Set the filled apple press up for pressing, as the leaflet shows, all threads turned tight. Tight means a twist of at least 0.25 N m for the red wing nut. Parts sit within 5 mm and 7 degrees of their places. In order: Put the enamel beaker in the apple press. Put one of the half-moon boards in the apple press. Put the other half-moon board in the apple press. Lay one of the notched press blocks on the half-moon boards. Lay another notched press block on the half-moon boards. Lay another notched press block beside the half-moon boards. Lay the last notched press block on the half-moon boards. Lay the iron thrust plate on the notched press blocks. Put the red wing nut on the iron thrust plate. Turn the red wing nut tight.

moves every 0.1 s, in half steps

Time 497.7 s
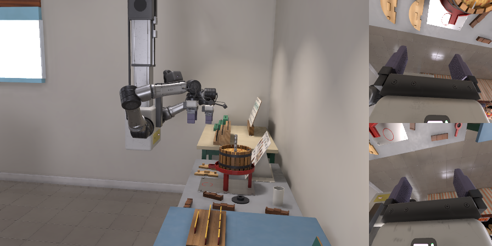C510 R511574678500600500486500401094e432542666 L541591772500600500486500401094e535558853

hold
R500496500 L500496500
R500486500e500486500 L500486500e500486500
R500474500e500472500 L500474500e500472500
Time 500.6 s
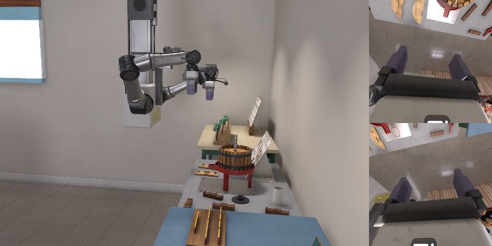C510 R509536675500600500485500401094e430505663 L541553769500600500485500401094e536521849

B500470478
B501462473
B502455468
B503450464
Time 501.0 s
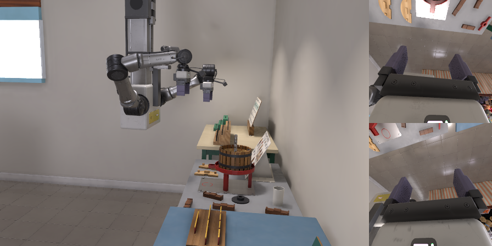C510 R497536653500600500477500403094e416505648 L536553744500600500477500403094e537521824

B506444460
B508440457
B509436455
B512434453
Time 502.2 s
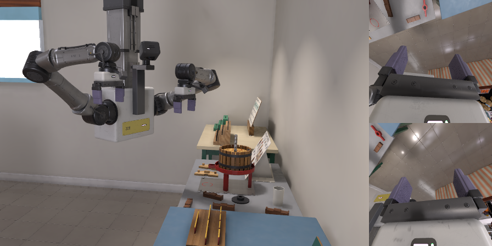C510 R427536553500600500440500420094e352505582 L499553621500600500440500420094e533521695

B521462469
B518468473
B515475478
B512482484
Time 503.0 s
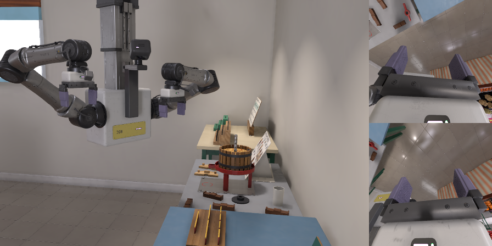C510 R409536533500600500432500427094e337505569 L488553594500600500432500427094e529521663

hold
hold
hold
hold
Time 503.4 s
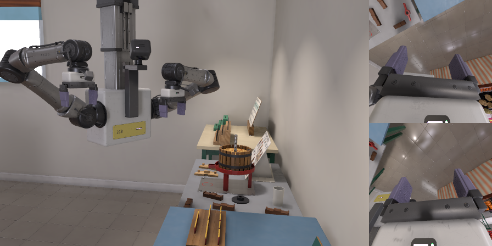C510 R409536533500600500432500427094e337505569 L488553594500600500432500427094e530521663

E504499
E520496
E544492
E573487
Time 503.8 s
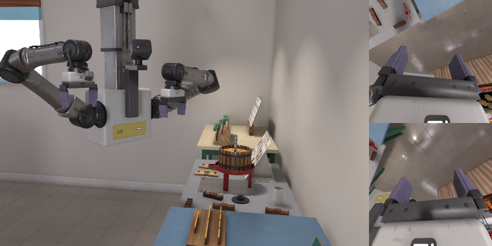C510 R409536533500600500432500427094e337505569 L488553594500600500432500427094e530521663

E601482
E625478
E645474
E658472
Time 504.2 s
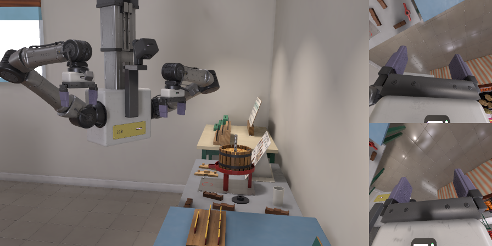C510 R409536533500600500432500427094e337505569 L488553594500600500432500427094e530521663

E666471
E666471
E659471
E646474
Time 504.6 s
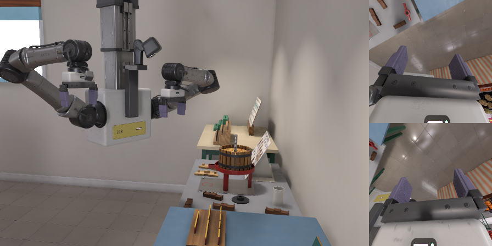C510 R409536533500600500432500427094e337505569 L488553594500600500432500427094e530521663

E626477
E602482
E573487
E543492
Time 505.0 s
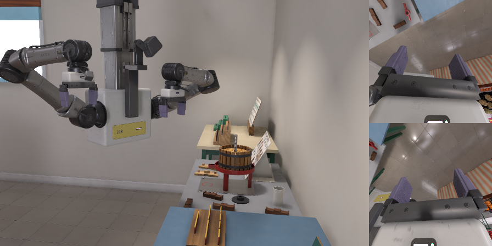C510 R409536533500600500432500427094e337505569 L488553594500600500432500427094e530521663

hold
hold
hold
hold
hold
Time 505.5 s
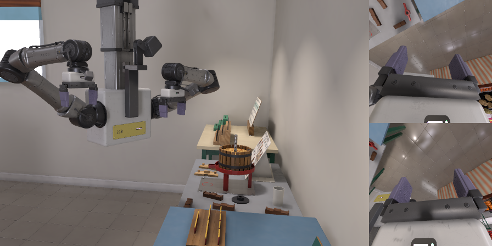C510 R409536533500600500432500427094e337505569 L488553594500600500432500427094e530521663

hold
L520512510500500500488
L543528526
L569544540
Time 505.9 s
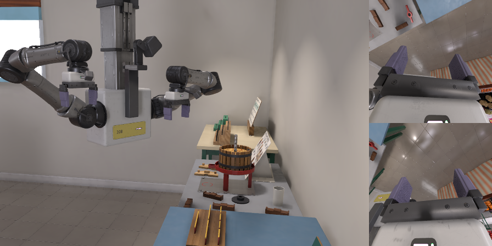C510 R409536533500600500432500427094e337505569 L494557597500600500432500427094e533523666

L588556552
L597564556e560544577
L599566557e553544580
L597566556e546544580
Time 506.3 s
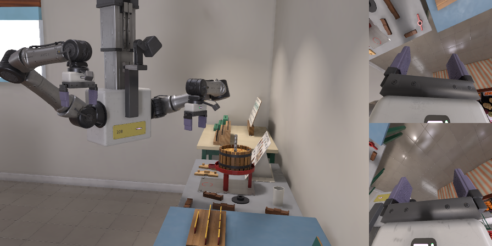C510 R409536533500600500432500427094e337505569 L516571610500600500432500427082e546532682

L599568557500496500500e539544580
L597568556498486496500
L597568556495472492500
L600568555493458488500
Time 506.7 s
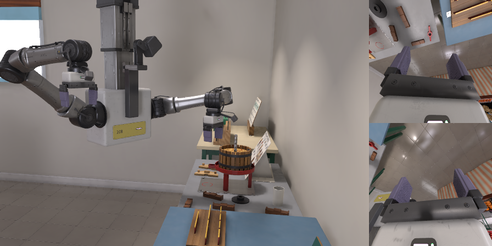C510 R409536533500600500432500427094e337505569 L537587622504600497444500417082e553542701

L600568555493448486500
L600568555492442483500e509528568
L600570555495442482500e505526558
L599568557498442482500e503526547
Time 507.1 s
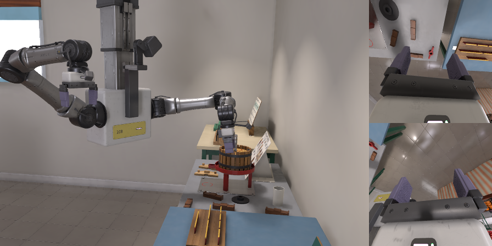C510 R409536533500600500432500427094e337505569 L560602634517598497484500401082e556549716

L599570557498442482500
L597570556500444481500
L596570558502446482500
L597572556503454485500
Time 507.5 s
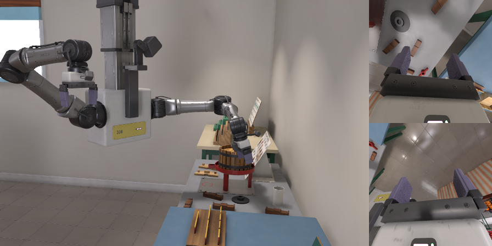C510 R409536533500600500432500427094e337505569 L581618647529595508525500403082e556557723

L595574555502466489500e500526507
L595574555502482494500
L594574554502494497500
L591578554501498498500
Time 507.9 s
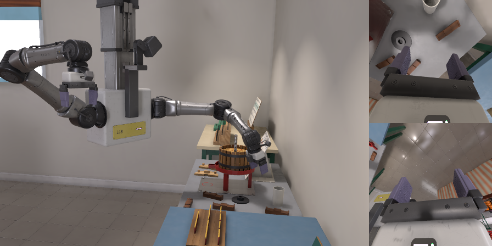C510 R409536533500600500432500427094e337505569 L602635660531594513538501407082e556564724

L589578551
L588578548e499538476
L583576545
L566562534
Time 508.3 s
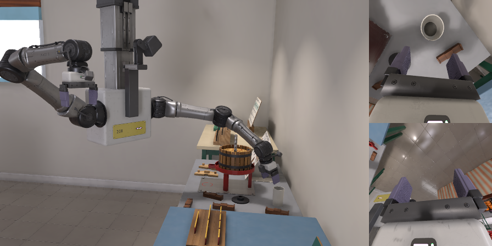C510 R410536533500600500432500427094e337504569 L621652671531594513538501408082e556573720

L545544522
L522520510
hold
L502500497
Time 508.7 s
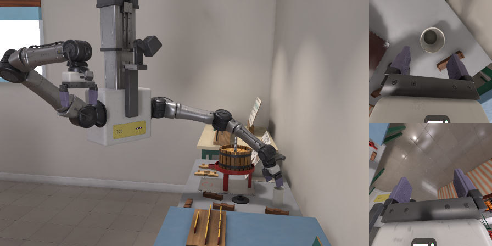C510 R409536533500600500432500427094e337504569 L625655673532594513537500407082e555578717

hold
hold
L511516502
L522534507
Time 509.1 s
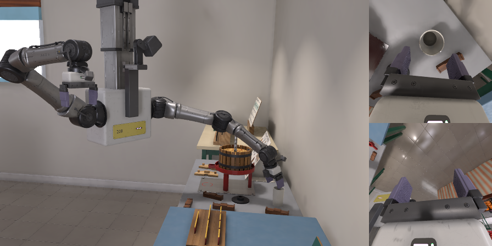C510 R409536533500600500432500427094e337504569 L626657673532594513537500407082e555579715

L526548507
L524552506
L517540504
L509524504500500500467
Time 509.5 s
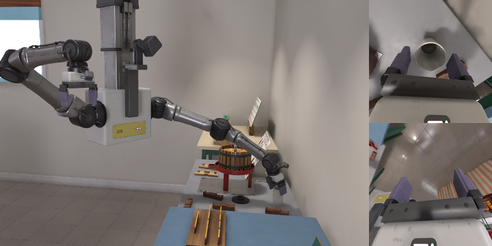C510 R409536533500600500432500427094e337504569 L631667675531594513537500407082e552589705

L505510503
L503504502
L501502498
hold
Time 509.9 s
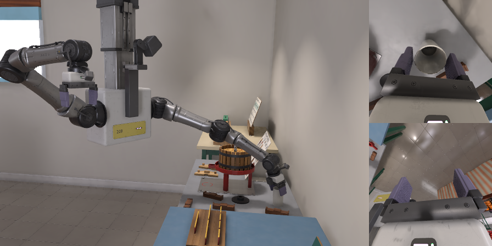C510 R409536533500600500432500427094e337504569 L632668675532594513537500407067e551591702

hold
hold
hold
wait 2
L497480501
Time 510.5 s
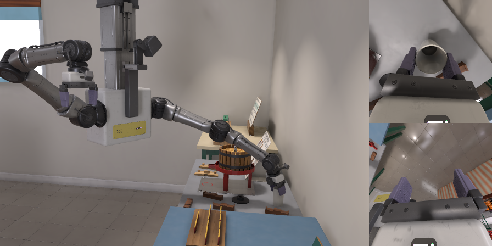C510 R409536533500600500432500427094e337504569 L632668675532594513537500407059e551591702

L490460501
L471448500498502499500
L451450499e518436583
L429450499500504500500e511436581
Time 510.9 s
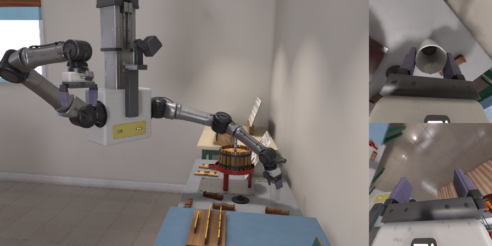C510 R409536533500600500432500427094e337505569 L625659675533594512536499407059e555579717

L410446499501504503500
L397444505501504503500
L387450512500504500500
L381460518500504500500
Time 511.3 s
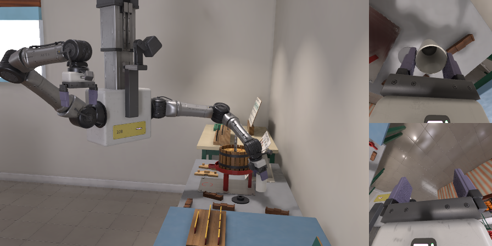C510 R409536533500600500432500427094e337505569 L604647676533594511533500406059e554569736

L378472526501504503500e480482575
L380486534501504503500e479486565
L382502545500504500500e476494563
L384514553500504500500
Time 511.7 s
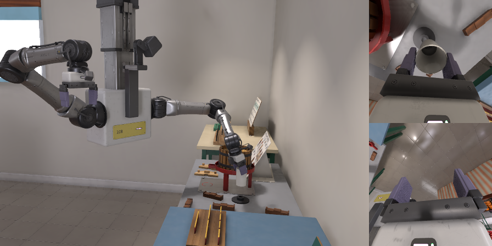C510 R409536533500600500432500427094e337505569 L577643683534594510530499405059e549566752

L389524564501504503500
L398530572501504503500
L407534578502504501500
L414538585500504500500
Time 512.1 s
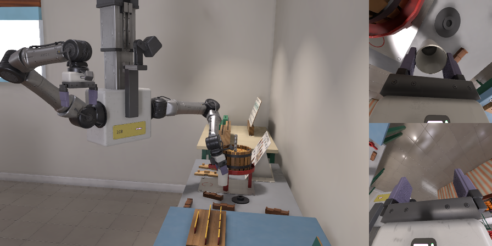C510 R409536533500600500432500427094e337505569 L555649698533594509527500404059e541568767

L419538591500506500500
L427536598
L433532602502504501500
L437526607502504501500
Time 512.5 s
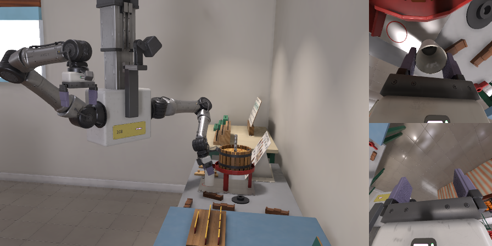C510 R409536533500600500432500427094e337505569 L538657720534594508524500403057e528566782

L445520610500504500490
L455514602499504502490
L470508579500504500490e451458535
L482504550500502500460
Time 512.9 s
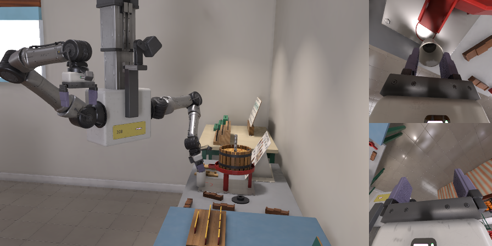C510 R409536534500600500432500427094e337505569 L528661741534594507520499402047e514557793

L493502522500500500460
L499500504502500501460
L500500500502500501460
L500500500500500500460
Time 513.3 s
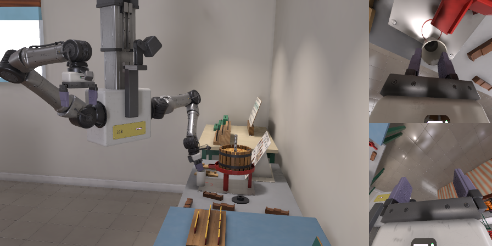C510 R409536533500600500432500427094e337505569 L527661744534594507520500402034e512556794

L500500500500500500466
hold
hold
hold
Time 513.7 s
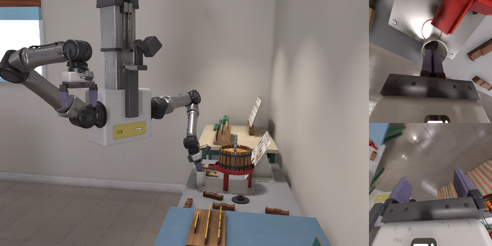C510 R409536533500600500432500427094e337505569 L527661744534594507520500402000e512556794

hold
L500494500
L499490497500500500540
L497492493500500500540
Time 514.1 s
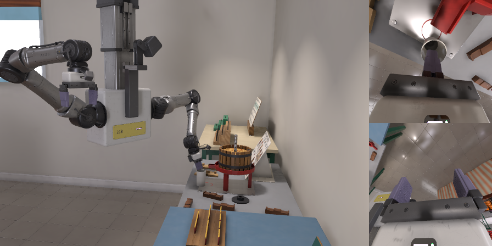C510 R409536533500600500432500427094e337505569 L527660744533594507520500402000e512555795

L495494485500500500540
L496496488500500500540
L499498494500500500540
L500500500500500500540
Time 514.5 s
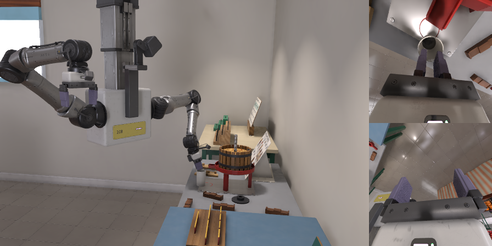C510 R409536533500600500432500427094e337505569 L526659741533594507520500402024e512556794

L500500500500500500540
L500500500500500500540
L500500500500500500540
hold
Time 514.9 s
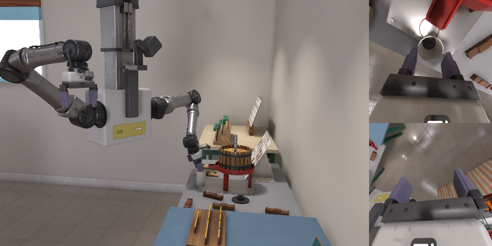C510 R409536533500600500432500427094e337505569 L527659741534594507520500402060e512556794

hold
hold
hold
hold
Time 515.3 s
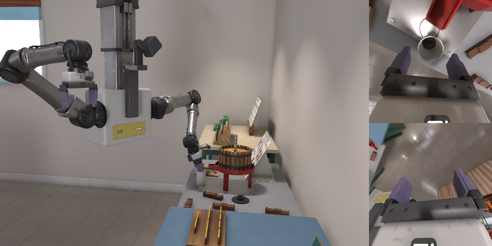C510 R409536533500600500432500427094e337505569 L527659741534594507520500402082e512556794

L502504501
L506522502
L512538503
L513538502
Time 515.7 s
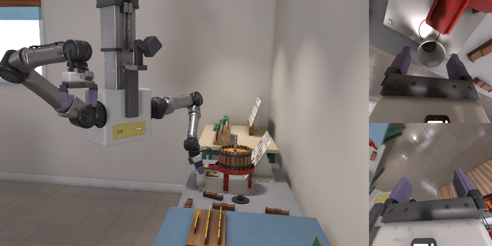C510 R409536533500600500432500427094e337505569 L528664742534594507520500402082e516558792

L511528502500500500468
L506516502
L502506501
L500502500
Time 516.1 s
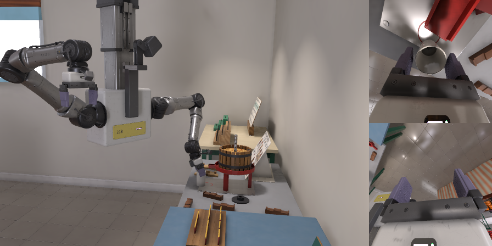C510 R409536533500600500432500427094e337505569 L529667742534594507520500402067e519560790

hold
hold
hold
L514494504500500500490
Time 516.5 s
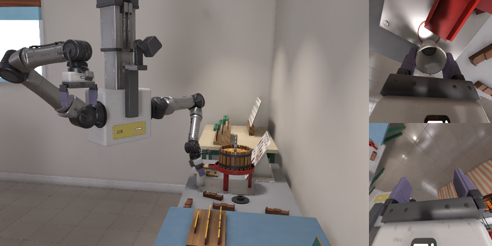C510 R409536533500600500432500427094e337505569 L530667742533594507520500402058e519560790

L530488510501500498490
L542492516
L547500516500500500500
L533504512
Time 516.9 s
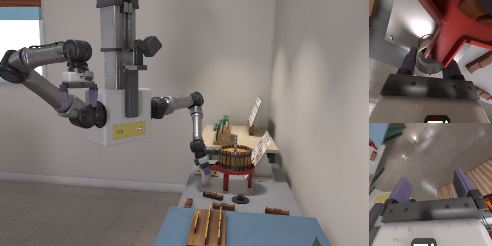C510 R409536533500600500432500427094e337505569 L539666745534594507520500402057e517558792

L516506505
L506506502
L502506501
hold
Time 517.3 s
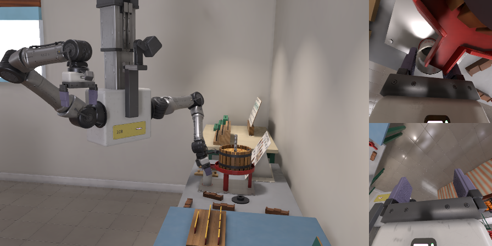C510 R409536533500600500432500427094e337505569 L540667746534594507520500402057e517559791

hold
L500502500502500501515
hold
hold
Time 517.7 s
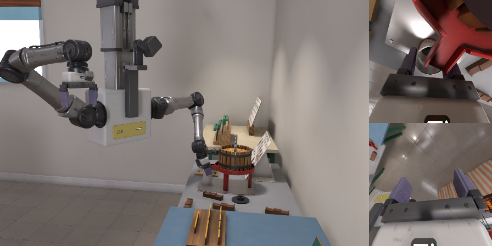C510 R409536533500600500432500427094e337505569 L540667746534594507520500402057e517559791

L500502500500500500500
hold
hold
L496500499
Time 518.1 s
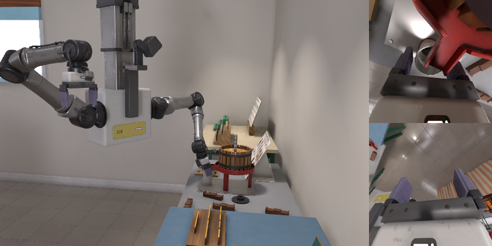C510 R409536533500600500432500427094e337505569 L540668746534594507520500402072e517559791

L477494495
L458486492
L451478494
L458468502
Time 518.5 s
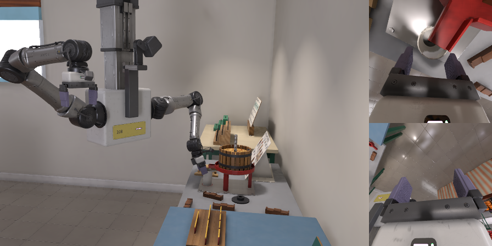C510 R409536533500600500432500427094e337505569 L531664745534594507520500402072e516557792

L481448521
L505430544500500500486
L519430570501496503500
L524440587499488504500
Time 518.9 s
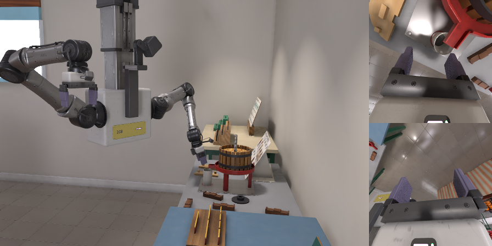C510 R409536533500600500432500427094e337505569 L533650756532594508522501403068e501544799

L527466601496462509500
L527496608492436516500
L527526606487420520500
L524546599484416521500e540514486
